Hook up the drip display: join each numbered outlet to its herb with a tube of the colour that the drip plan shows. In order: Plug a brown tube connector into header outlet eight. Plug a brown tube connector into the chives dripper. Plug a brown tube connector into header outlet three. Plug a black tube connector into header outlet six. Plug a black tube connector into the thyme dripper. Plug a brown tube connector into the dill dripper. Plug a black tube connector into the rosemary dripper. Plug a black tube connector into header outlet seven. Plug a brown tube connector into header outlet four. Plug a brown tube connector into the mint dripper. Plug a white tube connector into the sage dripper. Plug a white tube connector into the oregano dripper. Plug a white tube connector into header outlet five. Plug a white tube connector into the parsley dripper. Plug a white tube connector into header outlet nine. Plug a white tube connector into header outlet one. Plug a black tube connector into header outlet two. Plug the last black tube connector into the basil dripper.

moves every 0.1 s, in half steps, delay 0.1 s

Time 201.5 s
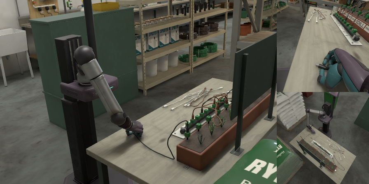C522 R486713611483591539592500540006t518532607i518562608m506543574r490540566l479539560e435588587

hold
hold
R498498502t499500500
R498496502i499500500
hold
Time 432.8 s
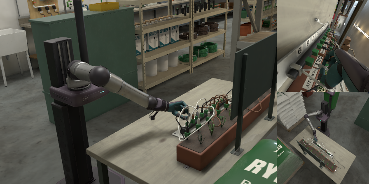C522 R565690610576540449555500583000t518536606i520558608m507545563r490543556l477542551e451611576

hold
hold
hold
hold
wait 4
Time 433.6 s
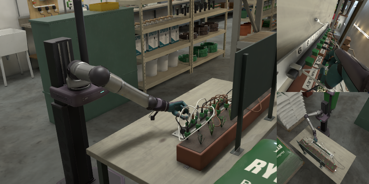C522 R565690610576540449555500583000t518536606i520558608m507545563r490543556l477542551e451611576

hold
hold
hold
hold
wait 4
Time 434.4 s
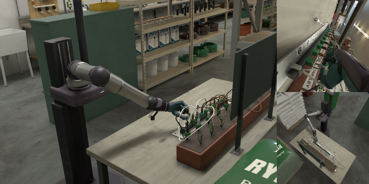C522 R565690610576540449555500583000t518536606i520558608m507545563r490543556l477542551e451611576

hold
hold
hold
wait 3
R498500502495500492500
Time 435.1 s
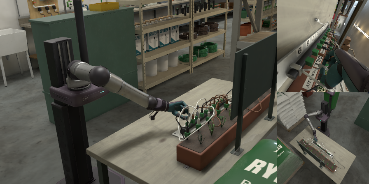C522 R565690610576540449555500583000t518536606i520558608m507545563r490543556l477542551e451611576

R498504502489500485500
R498506502486498481500
R498508502484498479500
R498508500
